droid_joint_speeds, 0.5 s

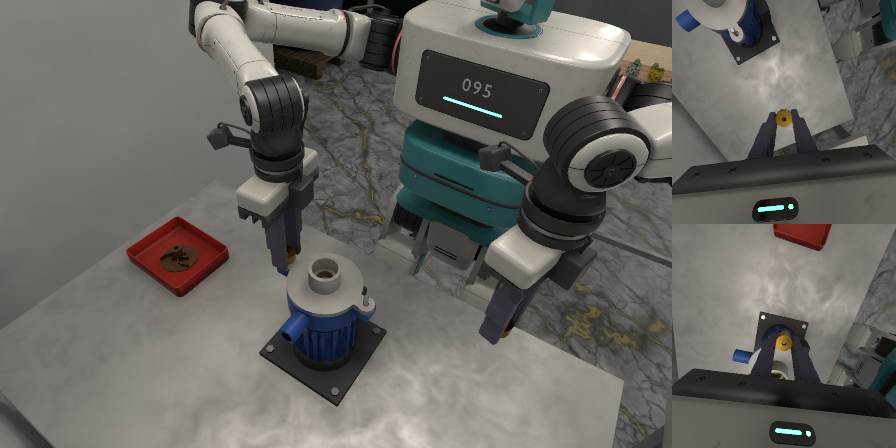R joints 108 34 -101 99 -75 87 146, 459 -136 204, 0 0 -100, -99 -13 0, 27. L joints 132 39 -119 106 -60 83 131, 425 185 262, 0 0 -100, -97 26 0, 27. Torso joints 346. Base. Camera 785 188 708, -59 -41 -69, -59 81 2

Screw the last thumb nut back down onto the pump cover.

[0.03, 0.00, -0.03, 0.00, 0.02, -0.02, 0.27, 0.69, 0.00, 0.00, 0.00, 0.00, 0.00, 0.00, 0.00, 1.00, 0.000, 0.000, 0.000, 0.000]
